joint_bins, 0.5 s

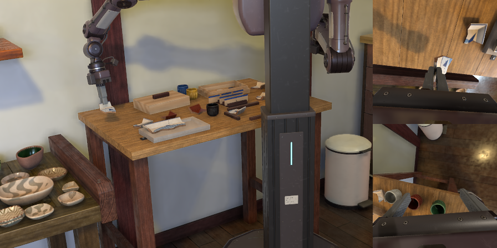R joints -12 -1 4 120 13 -93 33, 427 -258 131, 26 0 -97, -74 -64 -20, 110. L joints 49 88 -86 63 -68 17 10, 237 656 97, -17 -11 -98, -81 -55 20, 5. Torso joints 841. Base. Camera -1786 396 653, 95 -3 -32, -5 -100 -6

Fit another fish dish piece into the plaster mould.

128 128 128 128 128 128 128 255 131 132 131 132 123 126 127 0 128 128 128 128
